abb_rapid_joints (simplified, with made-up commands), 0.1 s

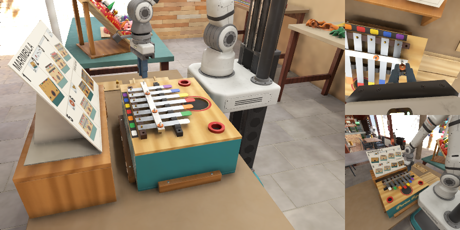R joints -14 9 131 0 40 1, 417 86 221, 0 0 -100, 22 -98 0, 17. Torso joints 485. Base. Camera 593 983 609, -27 -80 -53, -95 31 1
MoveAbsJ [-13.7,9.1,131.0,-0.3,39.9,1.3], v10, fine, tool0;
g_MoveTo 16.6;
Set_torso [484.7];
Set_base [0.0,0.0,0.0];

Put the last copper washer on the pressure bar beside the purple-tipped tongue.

MoveAbsJ [-13.8,10.5,131.8,0.1,37.7,1.2], v100, fine, tool0;
g_MoveTo 0.0;
Set_base [-0.2,0.1,0.0];
